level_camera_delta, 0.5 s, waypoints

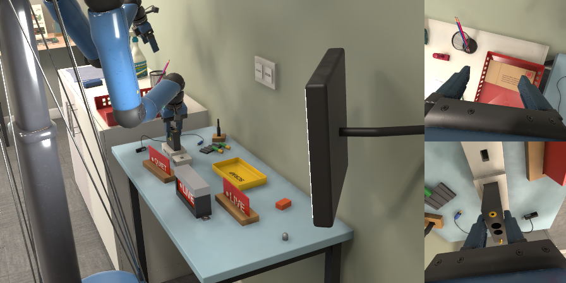R -188 726 1864, -11 95 29, -92 1 -39, 35. L -302 482 2334, 22 90 37, 49 22 -84, 94. Base. Camera 824, -2 38 92, 100 5 0

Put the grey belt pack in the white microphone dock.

R500516500500500500491 B500500500
